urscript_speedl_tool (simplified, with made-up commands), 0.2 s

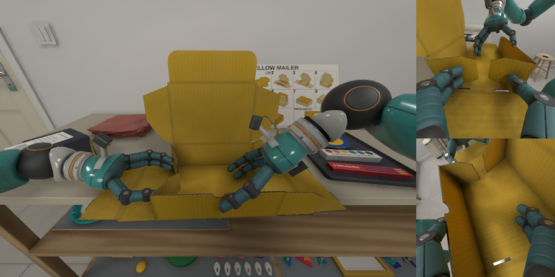R 51 220 213, -70 71 3, 28 24 93, 110, tips 0 -64 145, 12 63 147, -12 63 146. L -103 220 234, 98 21 3, 3 1 -100, 79, tips 0 48 145, 12 -47 146, -12 -48 147. Base. Head 0 28. Camera 1061, 0 47 88, 100 0 0

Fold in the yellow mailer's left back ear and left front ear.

right: speedl(in_tool([0.000, 0.000, 0.000, 0.00, 0.00, 0.00]), a=5)
right: rq_move(22)
right: set_thumb([0.000, 0.000, 0.000])
right: set_index([0.000, 0.000, 0.000])
right: set_middle([0.000, 0.000, 0.000])
left: speedl(in_tool([0.024, -0.002, 0.109, 0.00, 0.00, 0.00]), a=5)
left: rq_move(79)
left: set_thumb([0.000, 0.007, 0.000])
left: set_index([0.000, -0.010, 0.000])
left: set_middle([0.000, -0.005, -0.001])
set_base([0.000, 0.000, 0.00])
set_head([0.00, 0.00])
